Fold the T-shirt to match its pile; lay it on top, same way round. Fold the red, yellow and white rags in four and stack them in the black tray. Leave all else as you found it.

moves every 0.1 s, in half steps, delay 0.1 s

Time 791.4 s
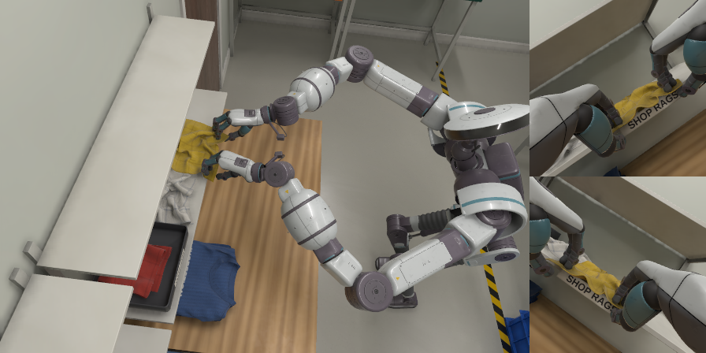C553 R484775498442582497419442496001t523551649i530570652m506576653e615754587 L480775456444581515579558479018t522459652i530423654m506419654e601782358

R496502499 L493502503t499500501i500504500m500505500
R496500499 Lt500497501i500504500m500505500
R496498499i500490497m500497500 L495502503t500496500i500505500m500505500
R496496499t502510497i500489497 L496500501t500495500m500506500
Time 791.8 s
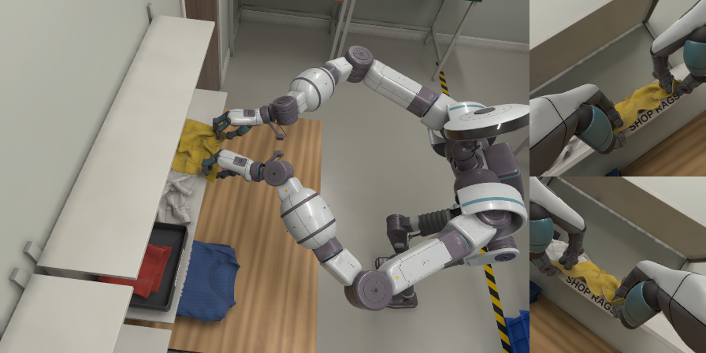C553 R484775498442582497418442495000t521553649i529569652m507573651e615753586 L479775457444581515579558479015t521459654i530426655m506422655e601782359

R496496501m500497500 L498500502t500494500i500505500m500506500
R498496502t502512496i500488496m500497500 L498498502i500507500m500506500
R498496500i500487496m500497500 L498498502t500495500i500507500m500502499
R498496500t503513495 L500498502t500495500i500508499
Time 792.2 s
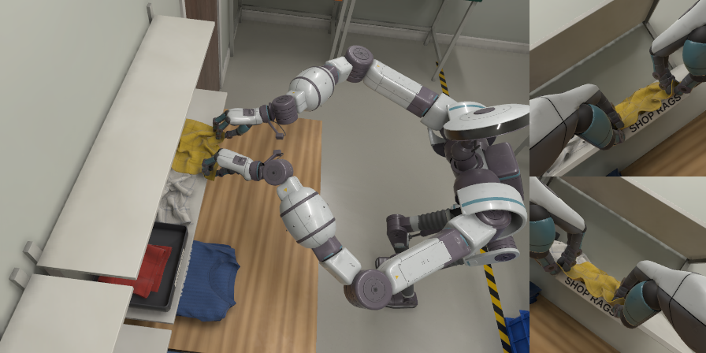C553 R483773498443582497418442496000t521553650i530568653m507570652e615753586 L479774457444582515579558479002t522453654i530433656m505428655e600781360

R500498500i499486495m500497499 Lt500495499i500507498
Rt503514495 Lt500493499
Lt500492498i500507498m500502500
Rt503515495 Lt501483494i499513495m501505498
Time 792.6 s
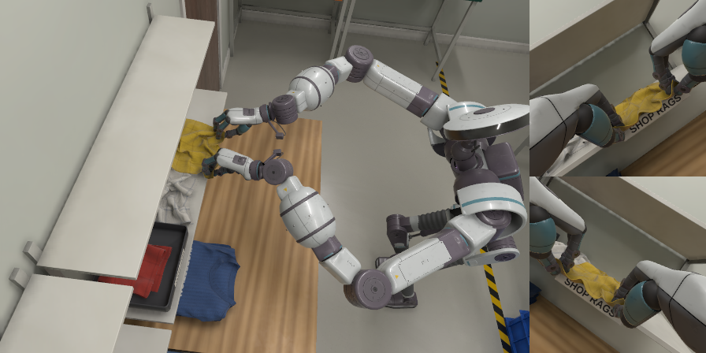C553 R483773498442582497418442496000t521553650i530568654m506569652e615753586 L479773457444582515579558479000t521451654i530434656m505428654e600781360

Ri499486494m500497499 Lt503475490i499519492m501508497
Ri499485494 Lt503472489i498521492m501507497
Rt503515494
Li495519492
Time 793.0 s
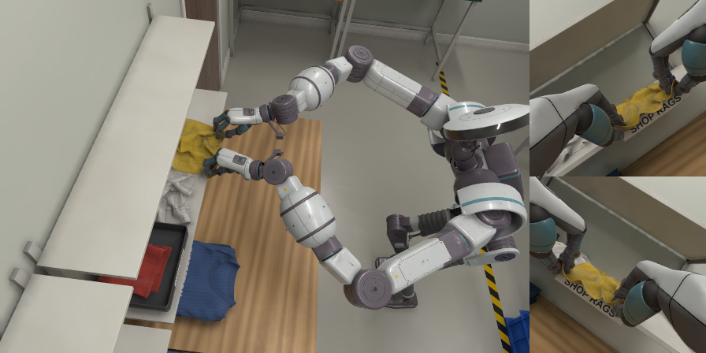C553 R483773498443582497418442496000t520554650i529568654m506569652e615753586 L479773457444582515579558479000t522448653i536437655m507434652e600781360

hold
Ri500484494 Li494519492
Lm500504498
Rm500496499 Li499521491
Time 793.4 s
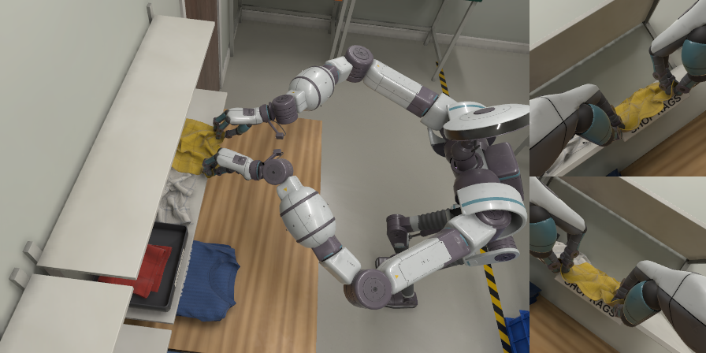C553 R483773498443582497418442496000t521554650i531567654m506569652e615753586 L479773457444582515579558479000t519447653i532436655m506432653e600781360

hold
Rt503516494
Ri498485494
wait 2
Ri499484493m500496498
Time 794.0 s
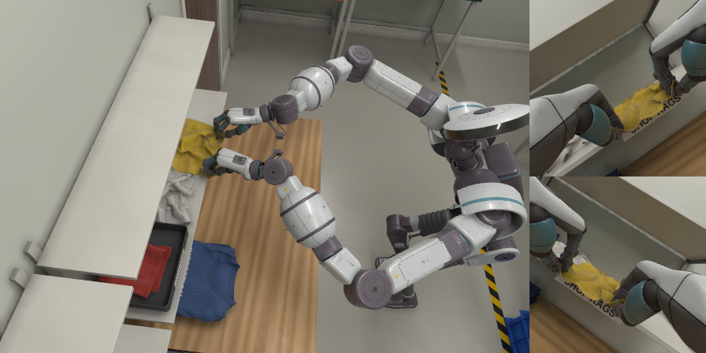C553 R483773498443582497418442496000t520554651i530567654m506568652e615753586 L479773457444582515579558479000t516446652i527435655m506432653e600781360

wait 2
R500496500 L500496498
R502492500 L502492498
R506484499 L506484499
R508480500e505482503 L509478498
R512474501 L511472496
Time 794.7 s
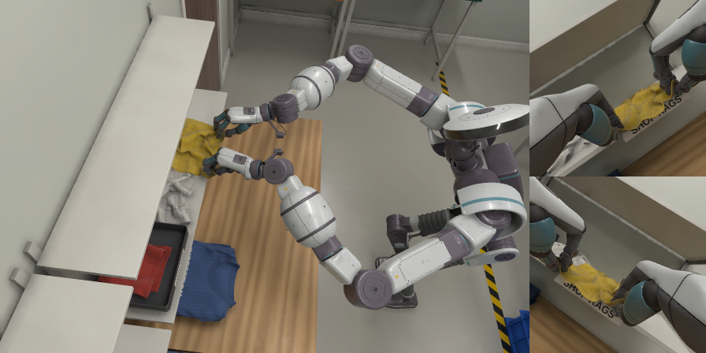C553 R484771498443582497418442496000t520554651i531567654m506568652e615752586 L479772457444582515579558479000t516446652i527435656m506432653e600780359

R514470501 L515470495
R516470504 L517470496
R518470504 L517468496
R520468504 L519466496e505478489
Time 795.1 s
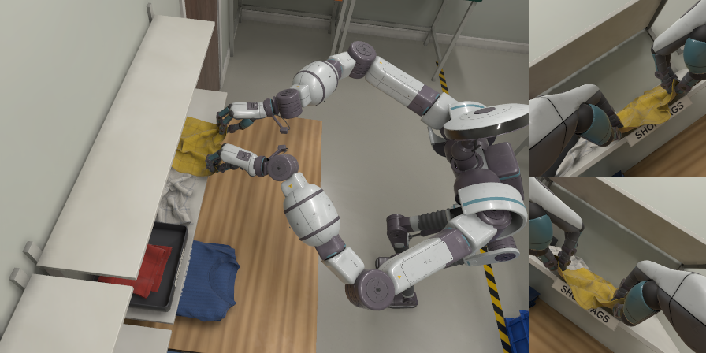C553 R487765498442582497418442496000t520554651i531567654m506568652e617748588 L483765456444582515579558479000t516446652i527435656m506431653e601777358

R520464504 L520466494
R523462505e516474512 L522462493
R527460508 L526460494
R530460511 L530460494498498498500
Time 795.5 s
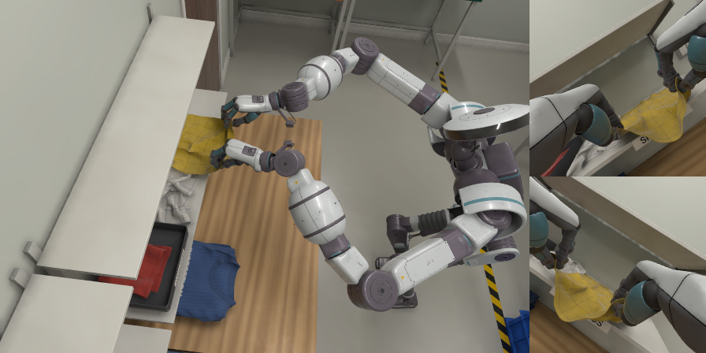C553 R492757500442582497419442495000t520554651i531567654m506568652e620743591 L487757455444582515579558479000t516446652i527435656m506431653e602773355

R533460509 L530458494
R534458512500502498500 L532458495500498500500
R536458512e521474515 L534460493e509476488
R537460510e521474515 L534460493
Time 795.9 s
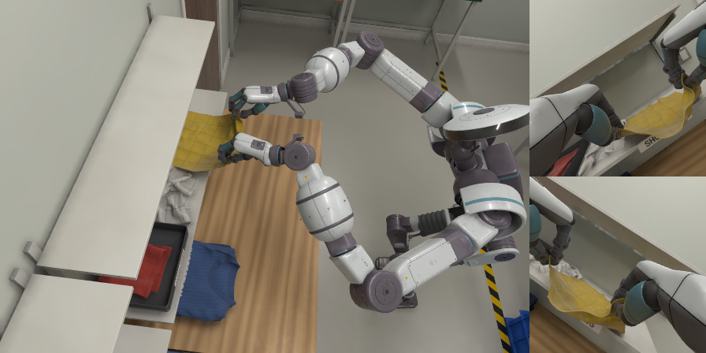C553 R499748502443582497418443496000t520554651i531567654m506568652e624739594 L494748454444582514579558480000t516446652i527435656m506431653e603768353

R538462513500502500500e523478517 L536462494
R538466513 L536468496
R537466510 L536466496500498498500
R539468509 L536468496
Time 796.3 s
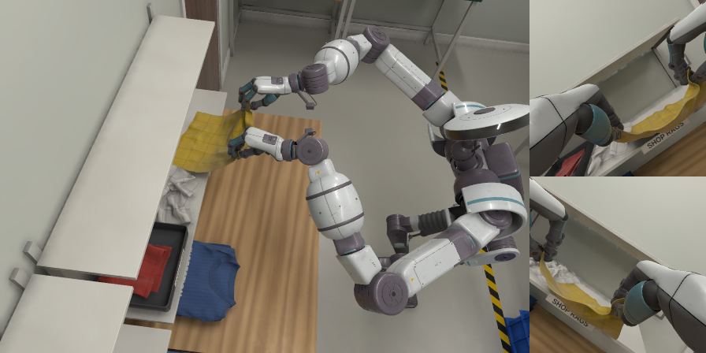C553 R507740505442582498418442497000t520554651i531567654m506568652e629735598 L502740452444582514579558480000t516446652i527435656m506431653e605764351

R541466509 L539466499
R543464510500502500500e524478513 L542466497498498500500
R545466510e526476514 L544466497e508476492
R545470510500502498500 L545468500e508476492
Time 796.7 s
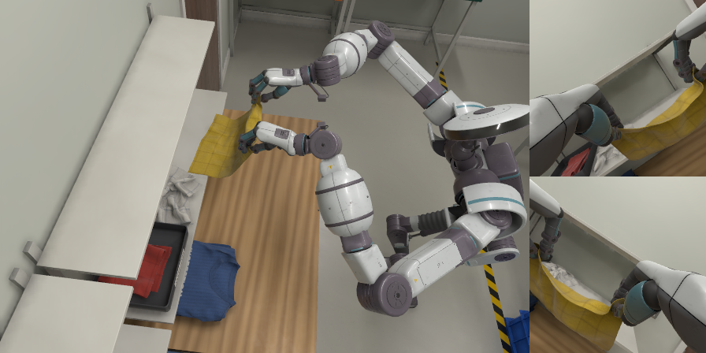C553 R516733507442582498418442498000t520554651i531567654m506568652e634732602 L511733452444582513580557481000t516446652i527435656m506431653e606760349

R545472508 L545472502e508478492
R543480510 L543480501
R542486512 L541488501500498498500
R542492512 L540492503
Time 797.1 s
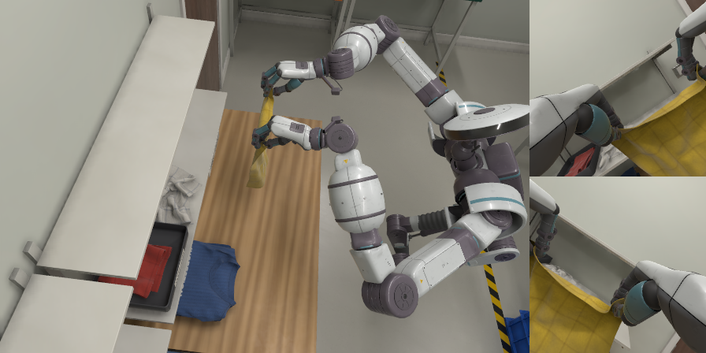C553 R526727509443582498418443498000t520554651i531567654m506568652e639730606 L520727452444582513580557481000t516446652i527435656m506431653e608757348

R540498513 L540496503
R541504511e526498520 L539502507
R538506513e524502520 L537506508
R534508512e514518520 L534508512
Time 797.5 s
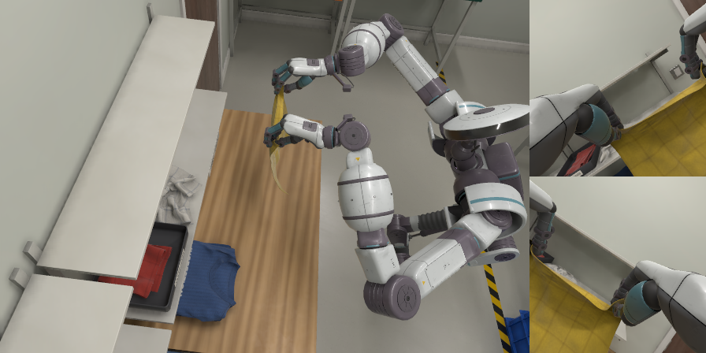C553 R534727511443582498418443498000t520554651i531567654m506568652e643730610 L528727453444582513580557482000t516446652i527435656m506431653e609757347

R528510512e506530518 L528508510
R520510511e504522511 L521510509
R513508507 L513508505
R508502502 L506504501
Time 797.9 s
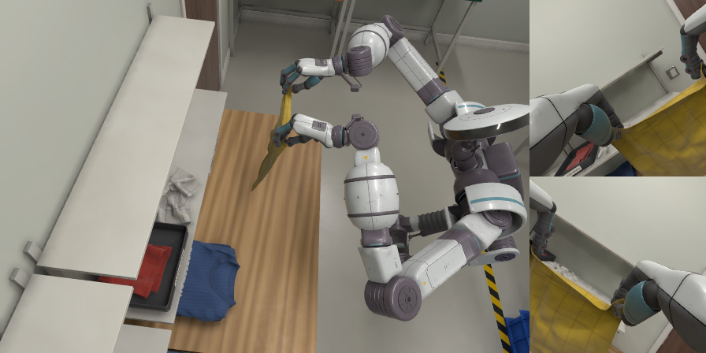C553 R540729514443582498418443498000t521554651i531567654m506568652e646735614 L535729456444582513580557482000t516446652i527435655m506431653e609757346

hold
L500500500
hold
hold
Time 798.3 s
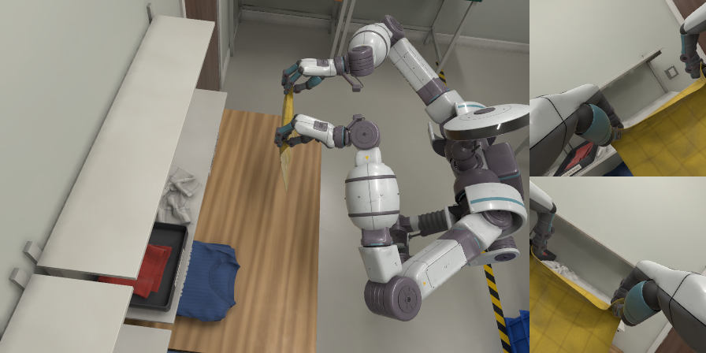C553 R541729514443582498418443498000t521554651i531567654m506568652e646735614 L535729456444582513580557482000t516446652i527435656m506431653e609757346

hold
hold
hold
hold
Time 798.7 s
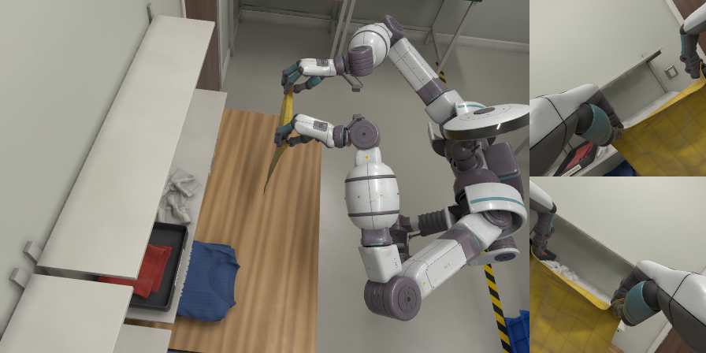C553 R541729514443582498418443498000t521554651i531567654m506568652e646735614 L535729456444582513580557482000t516446652i527435656m506431653e609757346

hold
hold
hold
hold
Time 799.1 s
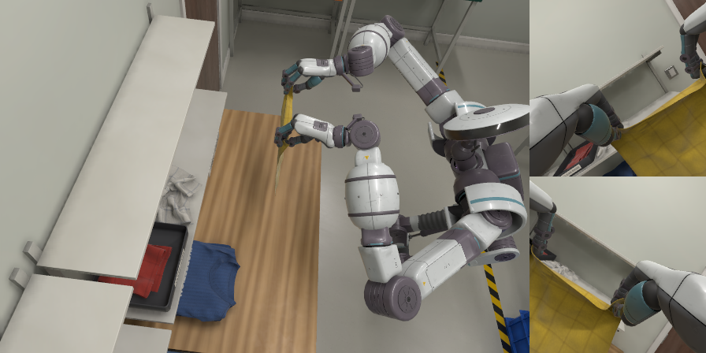C553 R541729514443582498418443498000t521554651i531567654m506568652e646735614 L535729456444582513580557482000t516446652i527435656m506431653e609757346

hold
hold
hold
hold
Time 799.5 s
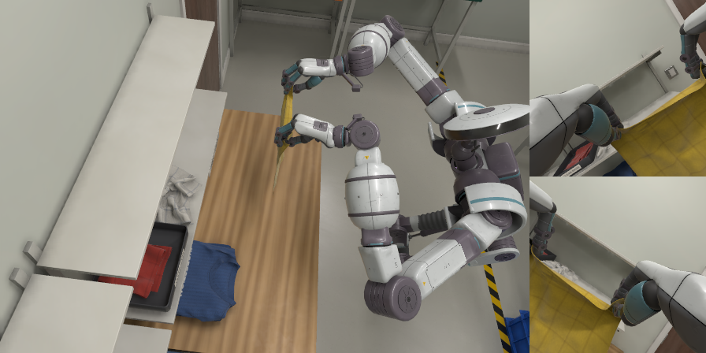C553 R541729514443582498418443498000t521554651i531567654m506568652e646735614 L535729456444582513580557482000t516446652i527435656m506431653e609757346

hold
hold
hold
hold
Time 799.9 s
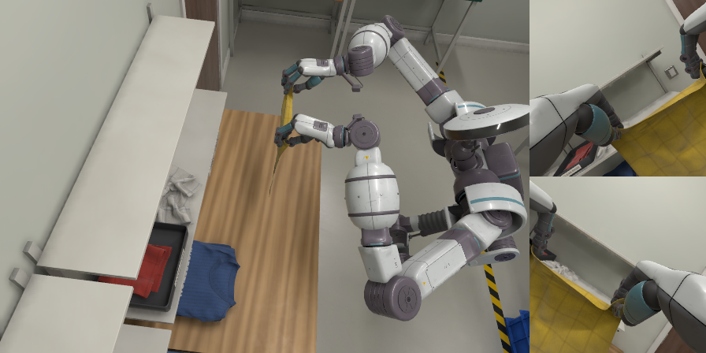C553 R541729514443582498418443498000t521554651i531567654m506568652e646735614 L535729456444582513580557482000t516446652i527435656m506431653e609757346

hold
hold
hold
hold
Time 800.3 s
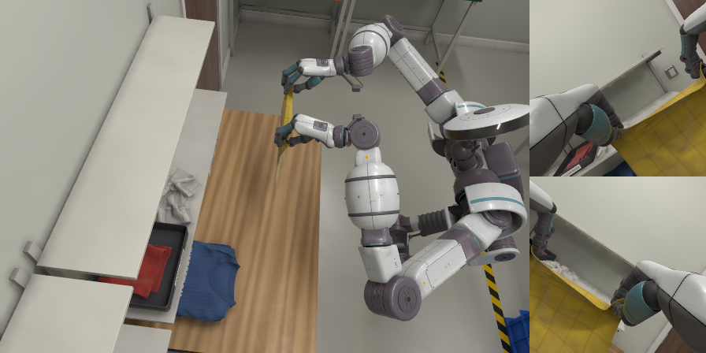C553 R541729514443582498418443498000t521554651i531567654m506568652e646735614 L535729456444582513580557482000t516446652i527435656m506431653e609757346

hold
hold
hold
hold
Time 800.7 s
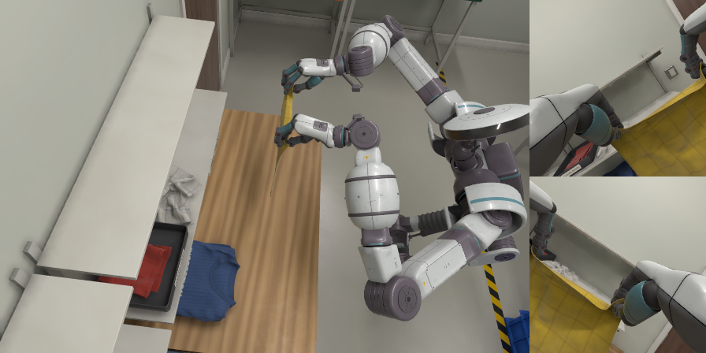C553 R541729514443582498418443498000t521554651i531567654m506568652e646735614 L535729456444582513580557482000t516446652i527435656m506431653e609757346

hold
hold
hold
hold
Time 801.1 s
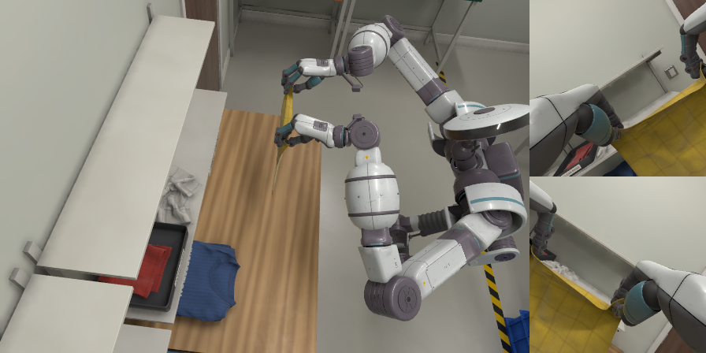C553 R541729514443582498418443498000t521554651i531567654m506568652e646735614 L535729456444582513580557482000t516446652i527435656m506431653e609757346

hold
R499508506500498500500 L507506504500498502500
R499516512500494502500 L514514509500494502500
R498528520500488502500 L520524519500490502500
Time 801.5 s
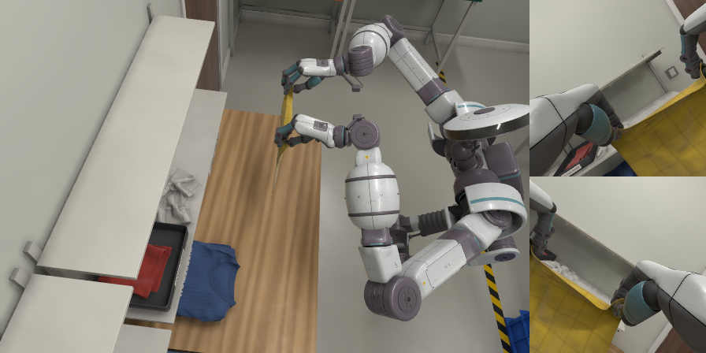C553 R541730514443582498418443497000t521554651i531567654m506568652e646735614 L536730456444582513580557483000t516446652i527435656m506431653e609757346

R496534526500484502500 L527532525500486502500
R495544532499482504500 L532540530500484502500e484494527
R495548532499480504500 L532544530500482502500
R495550530500480502500e542540534 L533544526499482504500
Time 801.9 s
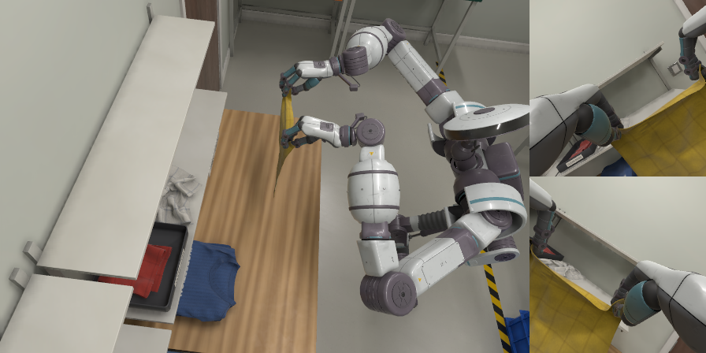C553 R540737519442581492420441489000t520554651i531567654m506568652e652743621 L541736461442581508580559490000t516446652i527435656m506431653e606758350

R494548525500482502500e537536529 L531544525499484504500
R493548521499484504500e532534523 L526544520498486502500
R490548518497484503500e530530521 L521542517498488500500
R489548514498486502500 L516544512498490500500
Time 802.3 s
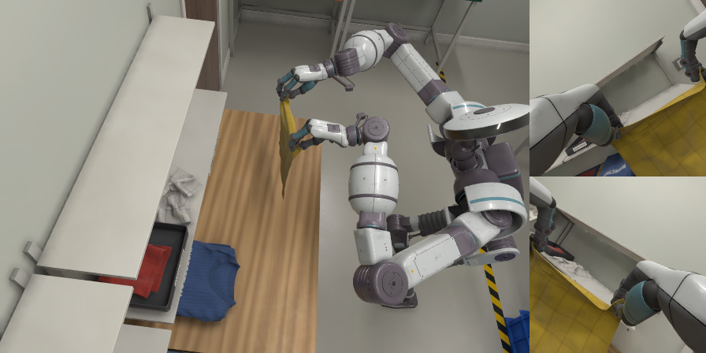C553 R539747524442580484423440479000t520554651i531567654m506568652e659751627 L548745466439579501579561499000t516446652i527435655m506431653e602758356

R490546508500490502500 L513542507500492502500
R491546502500492502500 L512544503500492502500
R492546500500492502500 L510542502498494502500
R489544502500492502500 L508542502498494502500e495516503
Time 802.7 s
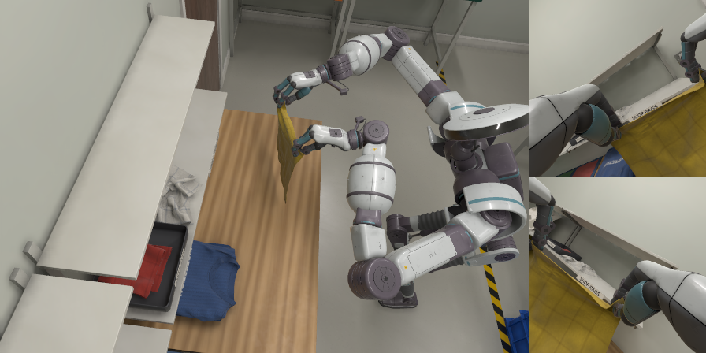C553 R536758526442579478426438472000t520554651i531567654m506568652e662758629 L551756468438578497578562505000t516446652i527435655m506431653e599764361

R489544502500494502500 L506540501e498516500
R490544500500494502500 L506540501500496500500e498518502
R490542498500494502500 L506540501500496502500e497518503
R488544497498496502500 L504540501500496502500e498520502
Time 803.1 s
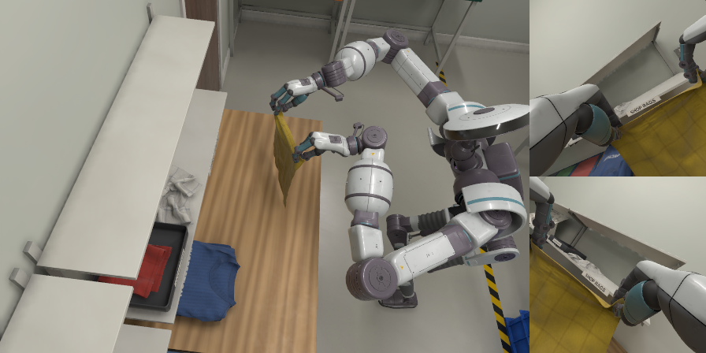C553 R534768525442578475429437469000t520554651i531567654m506568652e663762630 L552765468437578495577563507000t516446652i527435656m506431653e599767361

R486542499 L502540500500496502500e498518500
R484540498500498502500 L500538500e500518502
R482536496499498504500 L497538497498496500500e500518502
R477536495 L489536495500496502500e502518492
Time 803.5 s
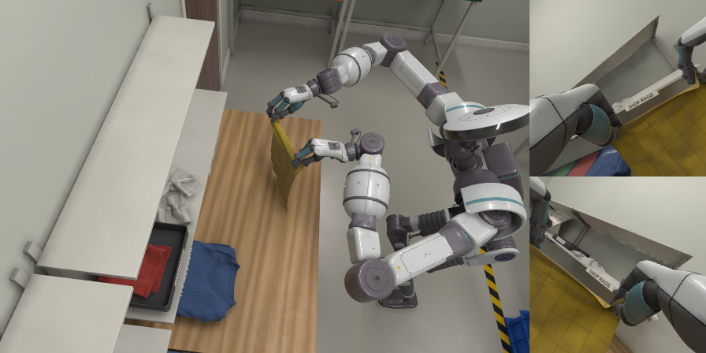C553 R532776525442577473430436468000t520554651i531567654m506568652e661767629 L552773468436577493576564508000t516446652i527435656m506431653e599772361

R471536493 L481536492
R467534491500502502500 L472536488
R466534488 L466536486500498502500
R464534488500500502500 L464534486
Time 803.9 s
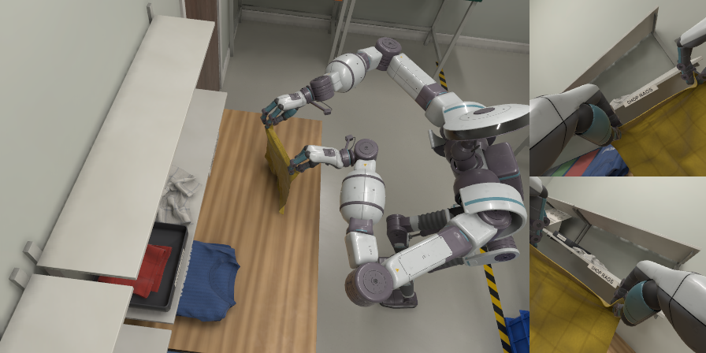C553 R526784522441576473431435469000t520554651i531567654m506568652e656771626 L548781466435576492575565509000t516446652i527435656m506431653e600776359

R461534489499500504500e471520483 L462534485500498502500e510516484
R462534487 L462534485e510514484
R463534490 L462536485500498502500e509516486
R468534489500500502500 L466536486500498502500e508520490
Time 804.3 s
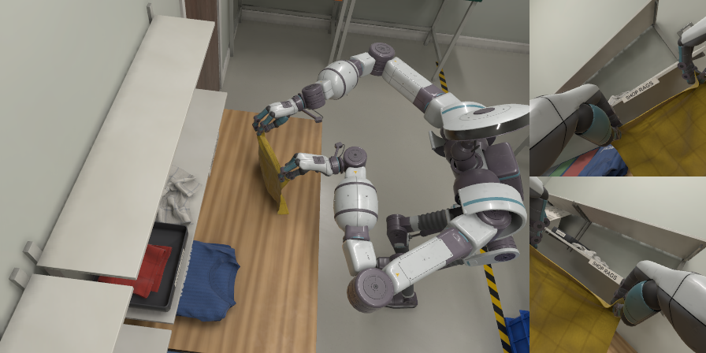C553 R518791519440575472432434469000t520554651i531567654m506568652e650775623 L540789463434575491574566510000t516446652i527435656m506431653e602780356

R469536491 L470538487500498502500e506516491
R469538491499502504500 L472536490500498502500
R471538493 L472536490500496502500
R471538493 L472538490
